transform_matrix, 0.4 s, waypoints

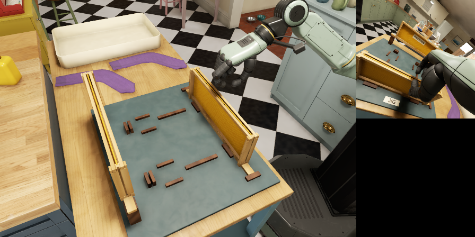R 577 0 185, 19 8 -98, 94 26 21, 11, tips 22 35 129, 23 77 130, 8 53 89, -14 48 80. Base. Camera 756 577 658, -3 -68 -73, -100 4 1
matrix: -0.268 0.944 0.192 0.577 0.963 0.257 0.078 0.000 0.024 0.206 -0.978 0.185; gripper: 0.011; thumb: 0.022 0.035 0.129; index: 0.023 0.077 0.130; middle: 0.008 0.053 0.089; ring: -0.014 0.048 0.080
base: 0.000 0.000 0.000

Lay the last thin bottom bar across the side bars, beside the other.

matrix: -0.268 0.944 0.190 0.537 0.963 0.258 0.078 -0.016 0.025 0.204 -0.979 0.219; gripper: 0.027; thumb: 0.022 0.024 0.129; index: 0.022 0.088 0.130; ring: -0.014 0.048 0.079
